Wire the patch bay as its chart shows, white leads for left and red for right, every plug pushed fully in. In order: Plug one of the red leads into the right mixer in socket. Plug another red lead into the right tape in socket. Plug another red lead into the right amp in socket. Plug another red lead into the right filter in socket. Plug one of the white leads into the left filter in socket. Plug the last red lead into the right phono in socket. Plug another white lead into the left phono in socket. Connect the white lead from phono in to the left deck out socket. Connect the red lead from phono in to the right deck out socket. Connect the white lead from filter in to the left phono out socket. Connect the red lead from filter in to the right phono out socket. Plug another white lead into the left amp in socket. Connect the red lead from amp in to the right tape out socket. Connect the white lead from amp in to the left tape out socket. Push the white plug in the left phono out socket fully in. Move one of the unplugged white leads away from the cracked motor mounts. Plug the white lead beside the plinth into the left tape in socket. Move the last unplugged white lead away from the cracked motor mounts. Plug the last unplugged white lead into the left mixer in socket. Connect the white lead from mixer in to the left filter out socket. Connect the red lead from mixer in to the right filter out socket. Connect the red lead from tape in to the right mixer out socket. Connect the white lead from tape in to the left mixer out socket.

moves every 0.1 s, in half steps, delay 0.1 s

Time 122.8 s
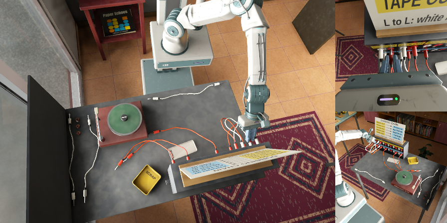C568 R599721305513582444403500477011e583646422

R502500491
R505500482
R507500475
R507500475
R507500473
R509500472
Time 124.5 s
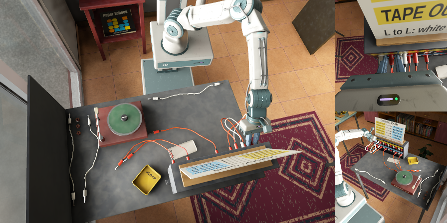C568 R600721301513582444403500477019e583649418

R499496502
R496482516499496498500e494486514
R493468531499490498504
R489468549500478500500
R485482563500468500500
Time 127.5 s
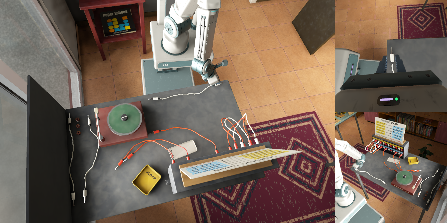C568 R578743393555582517529500404023e541621431

hold
hold
hold
R504516501
R509532502
R507544502
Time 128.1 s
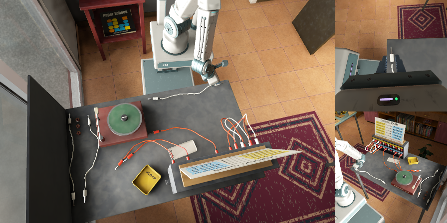C568 R578744393555582516529500404023e541621430

R504544501
R502534501
R502524499
R500514500
R499508498
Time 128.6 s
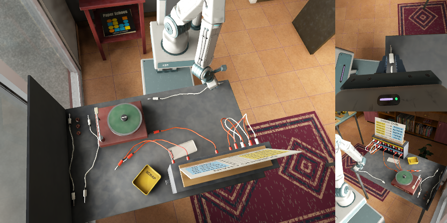C568 R580754394555582517529500404023e547626421

hold
R500506500500500500477
hold
R499506502501500502500
hold
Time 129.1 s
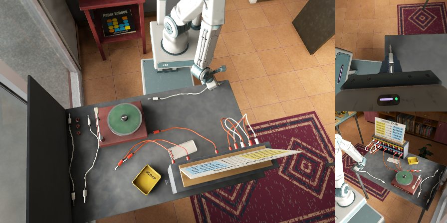C568 R580754393556581516529499404011e547626421

hold
hold
R498486499501506502500
R495466491501514502500
R492452471502524501500
R486454452504534501500
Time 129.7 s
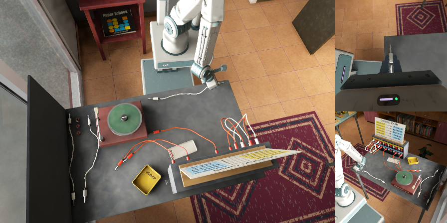C568 R579751392556582514524500403010e545624424

R480462437506538500500
R475468430508538500500
R475472422508538500500
R474474420508538500500e502502493
R472476419508538498500e507504488
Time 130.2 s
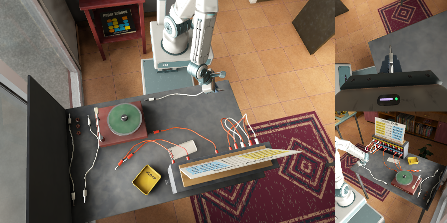C568 R574741376558582500491506401010e540622428

R472478419506538498500
R471480417506538498500
R471482417506538498500
R473484416505538496500
R473484416505540496500
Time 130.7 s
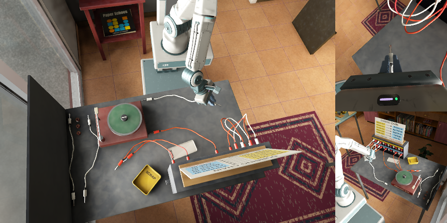C568 R566735354556581485457513410010e541624423

R473484416505540496500
R478486417505538496500
R481490420505538494500e519518472
R484492423505538494500
R493496427504538493500
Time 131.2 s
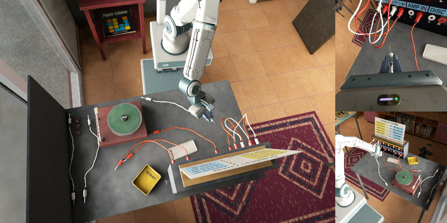C568 R560731332551580470429519432010e544628416

R503500432504538493500
R518508441506538492500
R535514448505538490500
R550524456504536491500
R556530463500532494500
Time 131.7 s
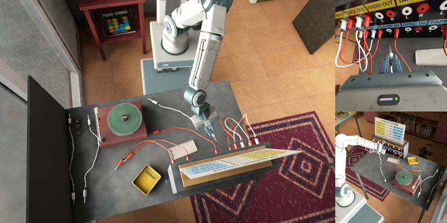C568 R562733315544579457412528462010e550633409

R544528464499522498500e541528484
R525520465500512500500
R510510476500506500500
hold
hold
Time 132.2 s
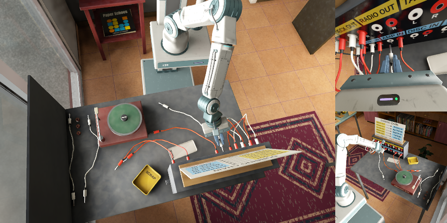C568 R572739305538578450407531478010e558640405

hold
hold
R501500489
R505498480
R506500477
